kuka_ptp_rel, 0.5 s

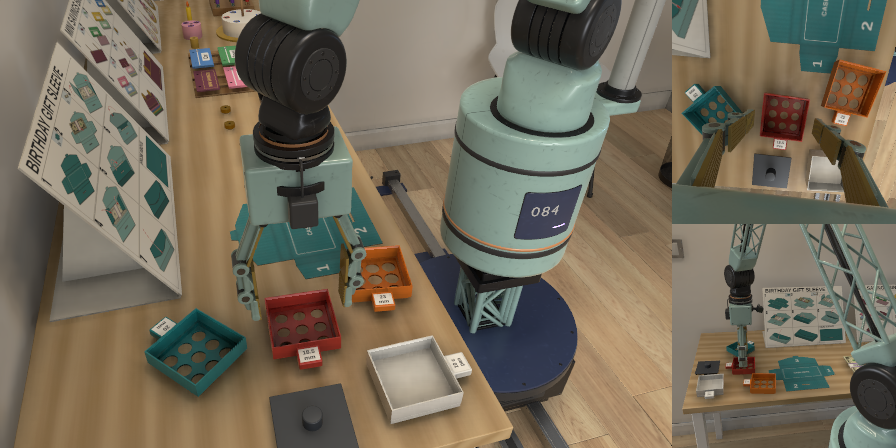R joints 59 34 121 0 25 -57, 362 -547 822, 0 0 -100, 3 100 0, 114. Torso joints 22. Camera 903 -633 1387, -76 19 -62, 24 97 1

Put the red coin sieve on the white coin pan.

PTP_REL {A1 0.02, A2 2.90, A3 0.58, A4 -0.03, A5 -3.32, A6 0.52}
